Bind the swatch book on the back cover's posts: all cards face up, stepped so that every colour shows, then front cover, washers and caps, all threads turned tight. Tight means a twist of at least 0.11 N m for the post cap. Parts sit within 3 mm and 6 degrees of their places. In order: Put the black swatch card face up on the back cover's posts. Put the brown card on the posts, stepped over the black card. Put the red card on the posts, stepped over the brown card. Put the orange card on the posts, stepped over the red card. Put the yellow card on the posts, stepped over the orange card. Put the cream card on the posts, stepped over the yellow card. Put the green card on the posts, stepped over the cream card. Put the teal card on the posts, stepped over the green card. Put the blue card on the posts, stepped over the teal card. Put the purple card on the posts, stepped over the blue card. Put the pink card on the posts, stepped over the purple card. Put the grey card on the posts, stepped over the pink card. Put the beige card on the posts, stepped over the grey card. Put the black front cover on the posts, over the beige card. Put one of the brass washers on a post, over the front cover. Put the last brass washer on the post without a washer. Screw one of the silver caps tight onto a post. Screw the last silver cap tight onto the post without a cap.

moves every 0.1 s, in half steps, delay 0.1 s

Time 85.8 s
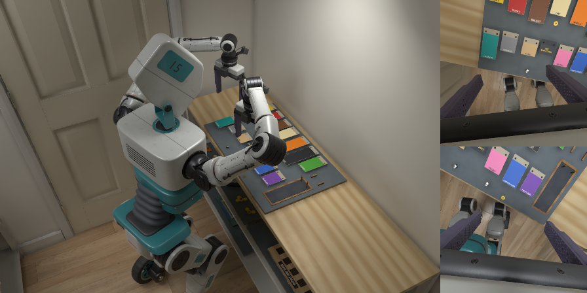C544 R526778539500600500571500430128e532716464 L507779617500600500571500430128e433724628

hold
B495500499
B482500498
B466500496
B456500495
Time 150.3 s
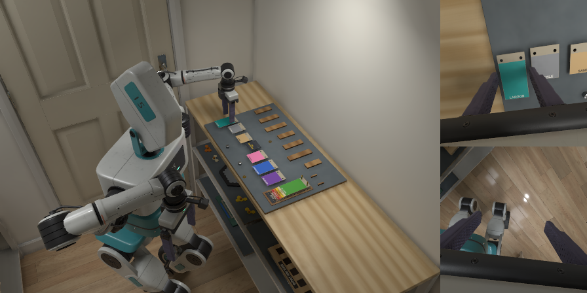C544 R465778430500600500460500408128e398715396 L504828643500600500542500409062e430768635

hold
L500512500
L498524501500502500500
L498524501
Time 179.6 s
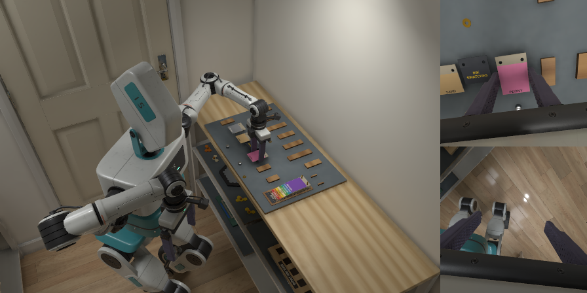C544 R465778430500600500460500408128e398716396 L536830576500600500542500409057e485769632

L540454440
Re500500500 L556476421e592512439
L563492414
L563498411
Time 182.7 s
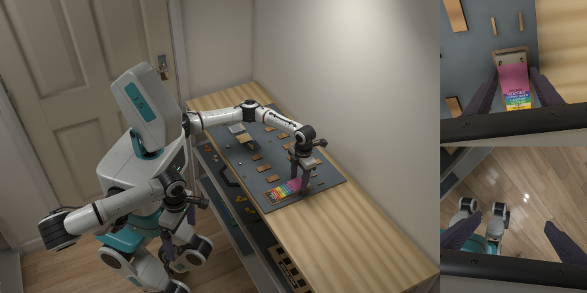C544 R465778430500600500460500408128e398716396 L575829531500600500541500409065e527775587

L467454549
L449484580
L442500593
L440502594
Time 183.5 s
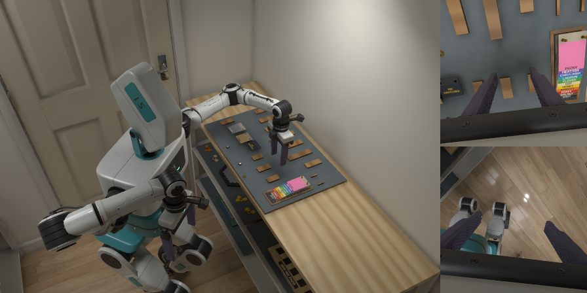C544 R465778430500600500460500408128e398716396 L555820562501600500541499409065e507773617

L439502592
L439500592
L440500594
L441500591e399486538
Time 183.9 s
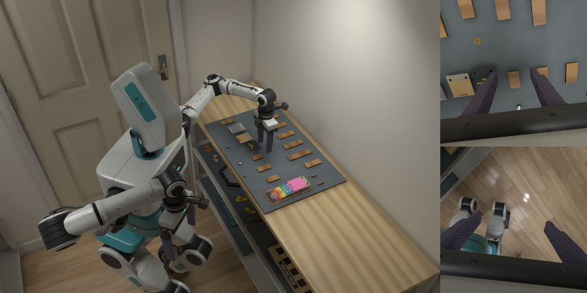C544 R465778430500600500460500408128e398716396 L542820582501600500541500409065e487769631

L441500591
L441500591
L439500592
L442502593
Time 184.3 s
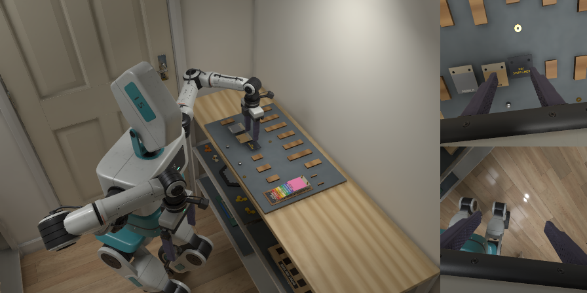C544 R465778430500600500460500408128e398716396 L528820603500600500541499409065e463766638

L444512589e413498497
L448524581e421506494
L461534561
L475536541
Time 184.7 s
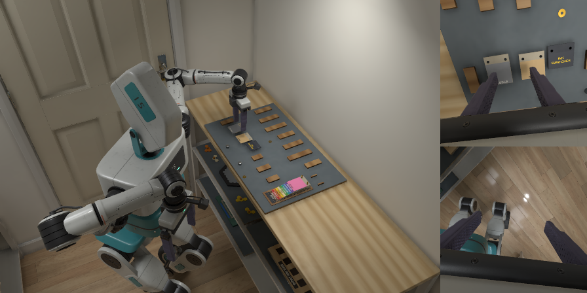C544 R465778430500600500460500408128e398716396 L515824624500600499541499409065e440766637

L488524521
hold
hold
hold
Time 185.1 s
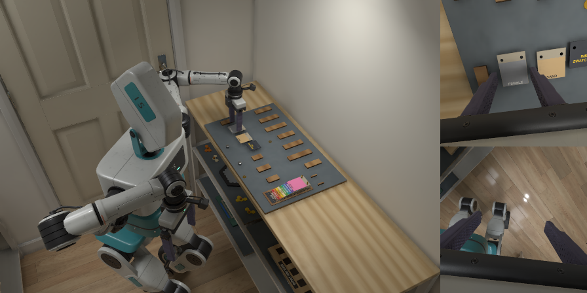C544 R465778430500600500460500408128e398716396 L512828627500600500541500409065e438766637

hold
L500512497
L500524497500498500500
L500524500
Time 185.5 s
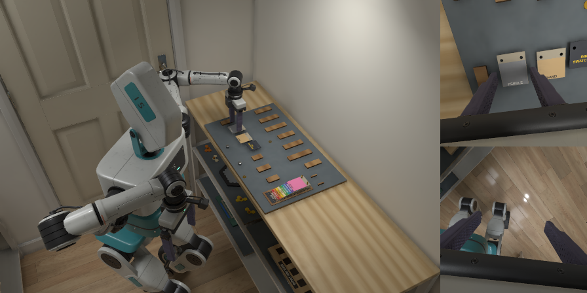C544 R465778430500600500460500408128e398716396 L513829627500600500541500409065e438766637

L500518500
hold
L500502500
hold
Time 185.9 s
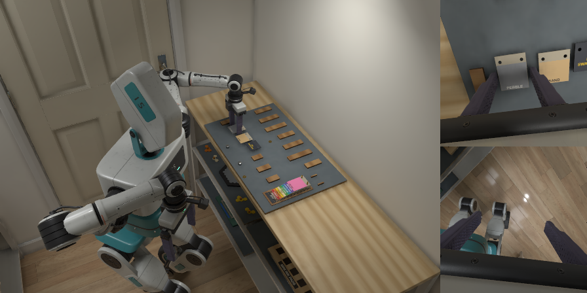C544 R465778430500600500460500408128e398716396 L513833627500600500542500409065e438766637

L500500500500500500495
hold
L500500500500500500495
hold
L500500500500500500495
hold
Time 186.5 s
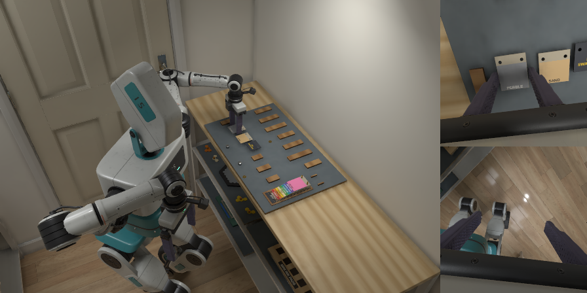C544 R465778430500600500460500408128e398716396 L513833627500600500542500409060e438766637

L500500500500500500495
hold
L500496500500500500495
L500486500500500500504
L504470492
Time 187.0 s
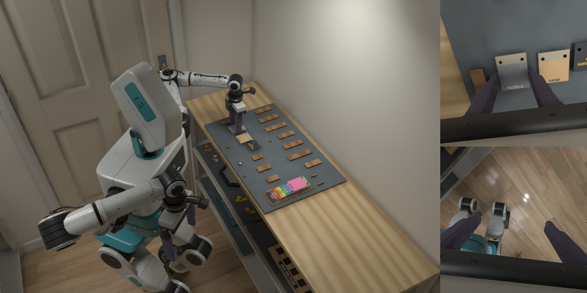C544 R465778430500600500460500408128e398716396 L513832627500600500542500409057e438766637

L513448478e521504505
L527446453e543504508
L541466427
L550486413
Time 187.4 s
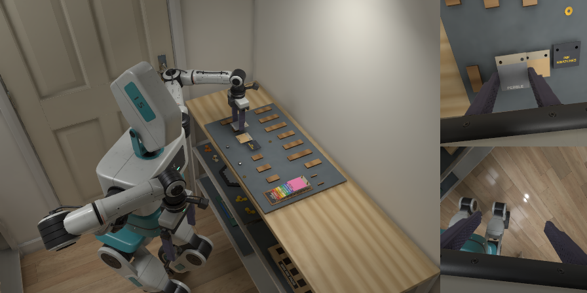C544 R465778430500600500460500408128e398715396 L517822620500600500542500409057e443766638

L552496409
L552500409
L552500409
L552500409
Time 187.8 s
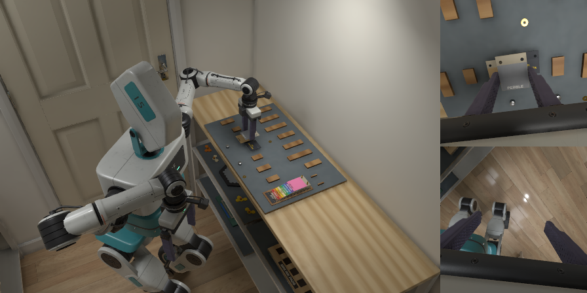C544 R465778430500600500460500408128e398715396 L530821597499600501542501409057e468766637

L552502409
L553500411
L553500411
L552500409
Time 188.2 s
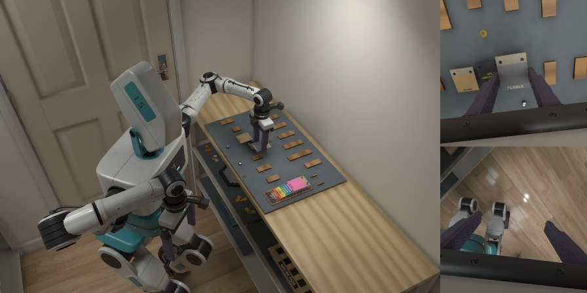C544 R465778430500600500460500408128e398715396 L540821580499600500542501409057e485769632

L551500410
L553500411
L553500411e576508434
L552500409
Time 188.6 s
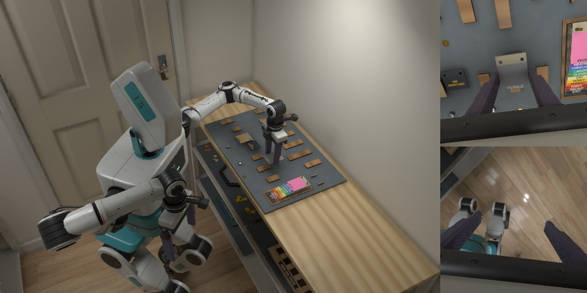C544 R465778430500600500460500408128e398715396 L551822560499600500542501409057e505773619

L552498409
L552500412
L550502413
L545504422
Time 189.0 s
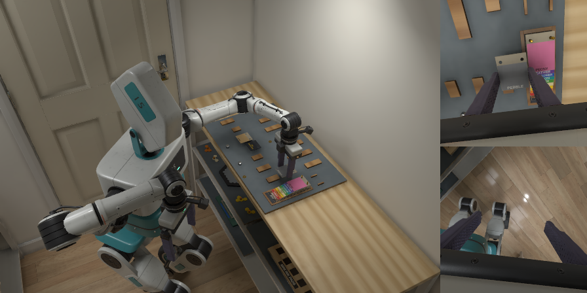C544 R465778430500600500460500408128e398716396 L563822540499600501542501409057e520774601

L536508441499502496500
L523508463
L509504486
hold
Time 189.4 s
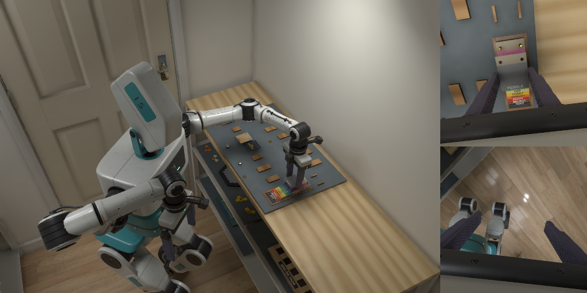C544 R465778430500600500460500408128e398716396 L569823529500600500541500409057e527774588

hold
L500500500
L511500504
L527502513
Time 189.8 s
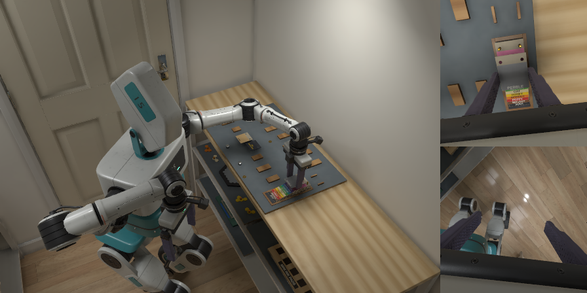C544 R465778430500600500460500408128e398716396 L569823529501600500541500409057e527774588

L530504513
L519506509500500500500
L508508504
L501512502
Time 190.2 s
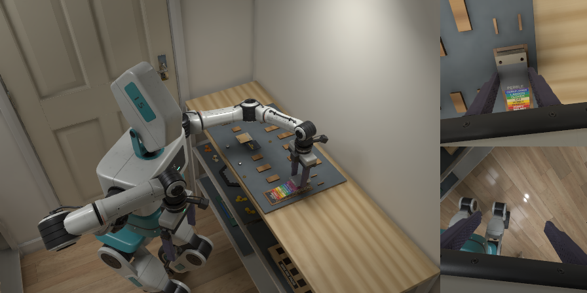C544 R465778430500600500460500408128e398716396 L574824531500600500541500409057e527774587

L500516500
L500520500e500500503
L500516500500500500510
L500508500500500500505
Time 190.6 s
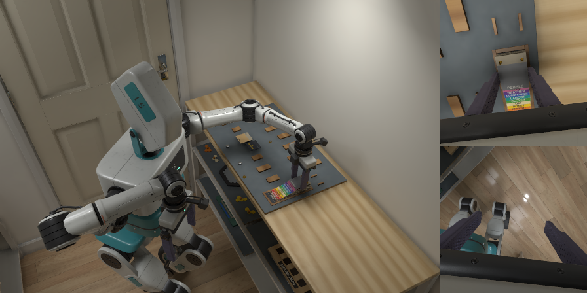C544 R465778430500600500460500408128e398716396 L574828531500600500541500409057e527775587

hold
hold
hold
hold
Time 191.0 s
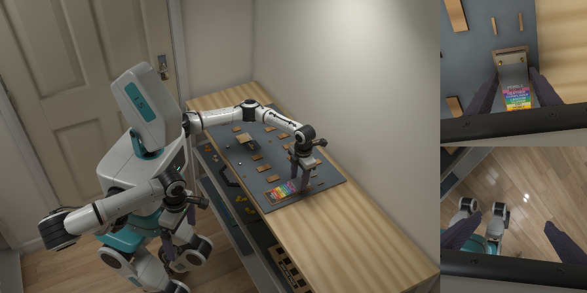C544 R465778430500600500460500408128e398716396 L574828531500600500541500409062e527775587

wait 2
L491474512
L479454525
L461466549
L445490570
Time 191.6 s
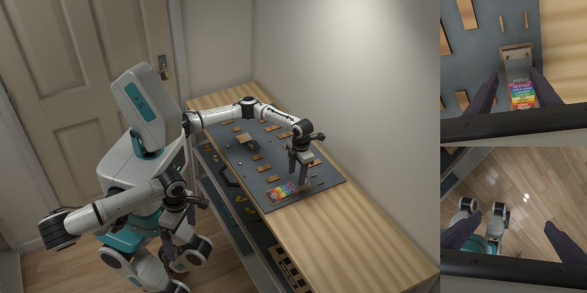C544 R465778429500600500460500408128e398716396 L571822535501600500541500409062e526773590

L439500580
L438500581
L438500581
L435502580
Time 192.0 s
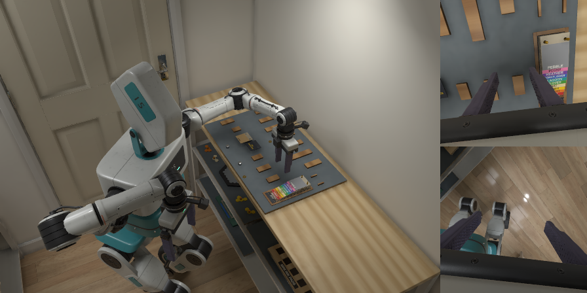C544 R465778430500600500460500408128e398716396 L556822554501600500541500409062e512774612

L437502579
L437500579
L438500581
L438500581
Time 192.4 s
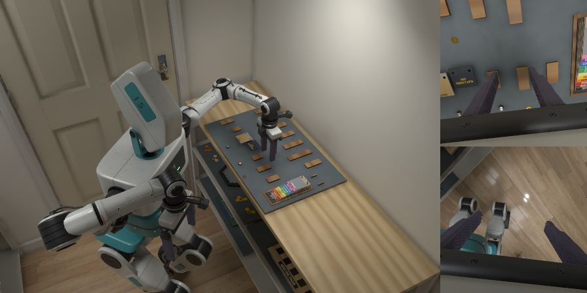C544 R465778430500600500460500408128e398716396 L544822570501600500541500409062e499772624

L437500579
L437500579e397482542
L438500581e397490532
L438502578
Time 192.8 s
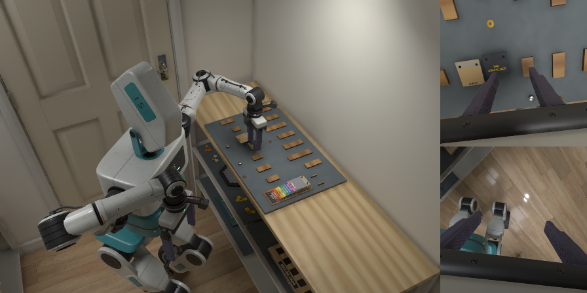C544 R465778430500600500460500408128e398716396 L530822587501600500541500409062e477767635

L441510576
L445520570
L458528554
L472530536
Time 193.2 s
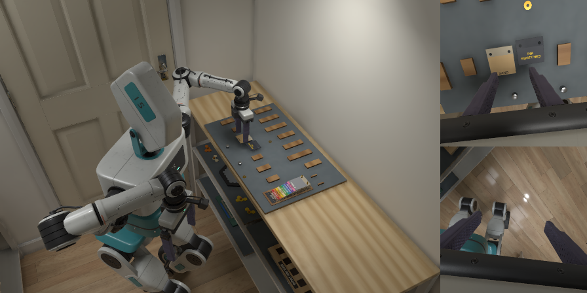C544 R465778430500600500460500408128e398716396 L518825603500600500541500409062e454765638

L487518517
L496506505
hold
hold
L500512500500498500500
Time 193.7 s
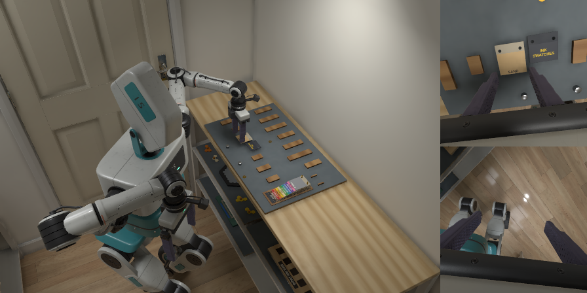C544 R465778430500600500460500408128e398716396 L515828606500600500541500409062e447764638

L500524500
L500524500
L500516500
L500508500
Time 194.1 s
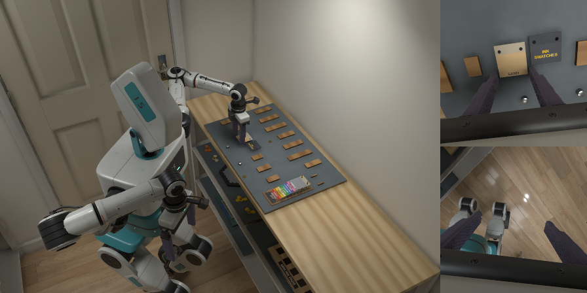C544 R465778430500600500460500408128e398716396 L515832606500600500542500409062e447764638

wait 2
L500500500500500500495
hold
L500500500500500500495
hold
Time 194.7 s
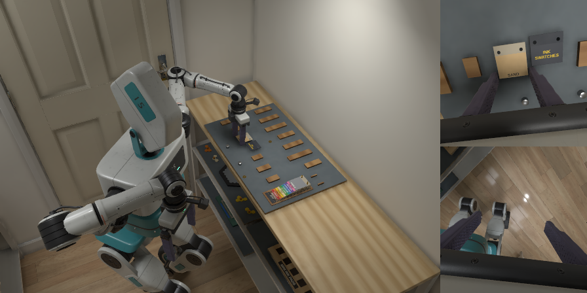C544 R465778430500600500460500408128e398716396 L515833606500600500542500409062e447764638

L500500500500500500495
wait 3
L500498500500500500504
L500490500
L502480496e501506502
L511458482e524508502
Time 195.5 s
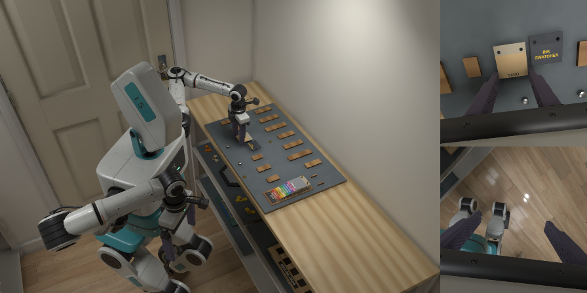C544 R465778430500600500460500408128e398716396 L515832606500600500542500409057e447764638

L523442463e551506502
L538456440e580506501
L551478420e607512493
L557494408
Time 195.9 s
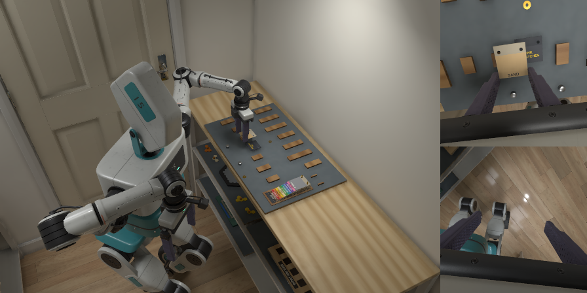C544 R465778430500600500460500408128e398716396 L520822599500600500542500409057e457765638

L558500407
L557500408
L557500408
L557500408
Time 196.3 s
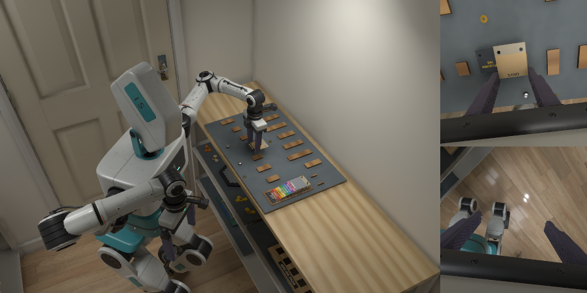C544 R465778430500600500460500408128e398716396 L533821579499600501542501409057e484769633

L557500408
L557500408
L558500410e579506429
L558500410
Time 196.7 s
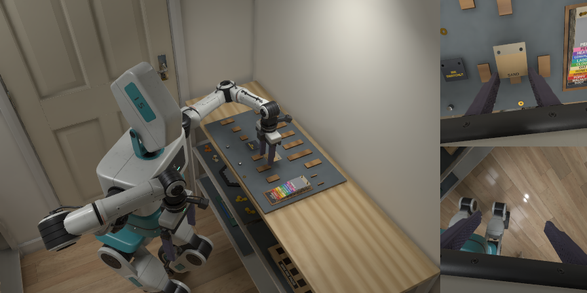C544 R465778430500600500460500408128e398716396 L545821558499600501542501409057e506773619

L558500410
L555502410
L553502414
L546506431
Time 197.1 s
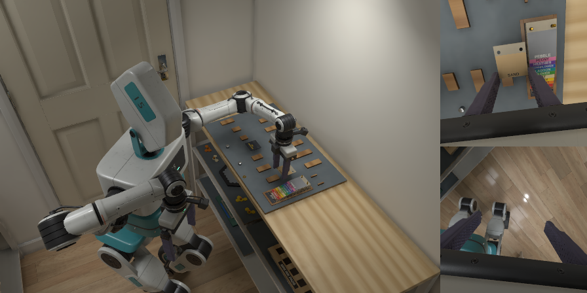C544 R465778430500600500460500408128e398715396 L558822538499600501542501409057e521774600

L533508451
L518506474
L507502492499502498500
hold
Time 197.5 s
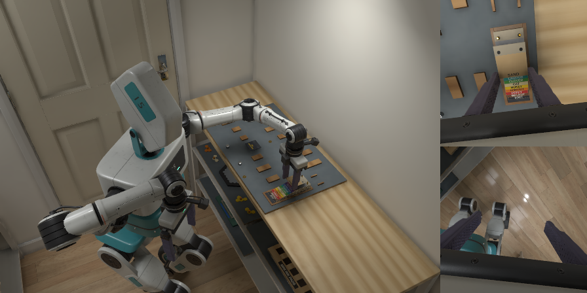C544 R465778429500600500460500408128e398715396 L565823527500600501542501409057e527775588

hold
L517500510500498500500
L532502516
L527504513
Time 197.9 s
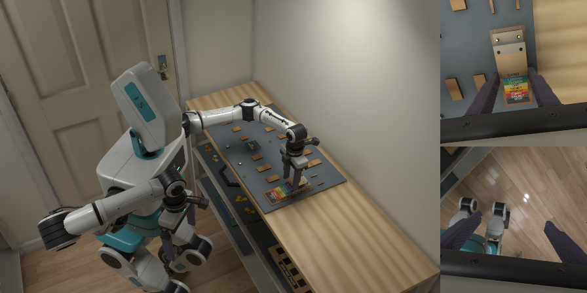C544 R465778430500600500460500408128e398716396 L566823527500600500542500409057e527775588

L514506505
L504510502
L501514502
L500516500
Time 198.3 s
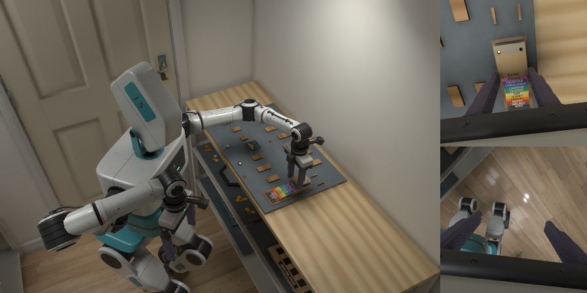C544 R465778430500600500460500408128e398716396 L570824529500600500542500409057e527775587

L500518500500500500510
L500512500500500500508
hold
hold
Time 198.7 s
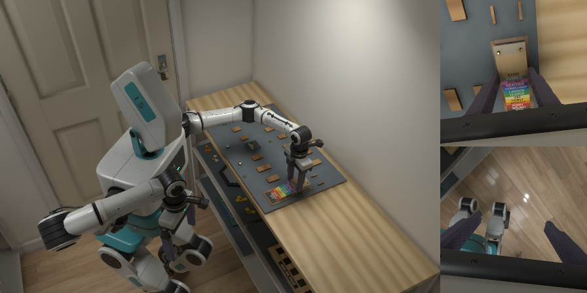C544 R465778430500600500460500408128e398716396 L570828529500600500542500409057e527776588

hold
hold
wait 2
L493472510
L483448527e492472526
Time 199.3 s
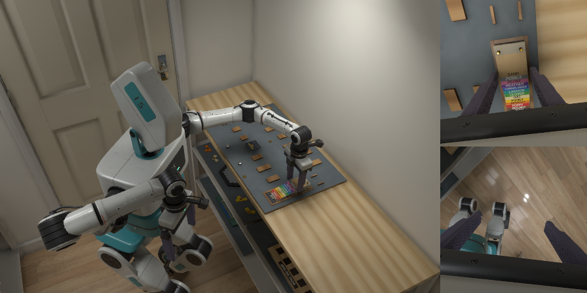C544 R465778430500600500460500408128e398716396 L570828529500600500542500409065e527776588

L466460555
L449488580
L442500590
L441500591
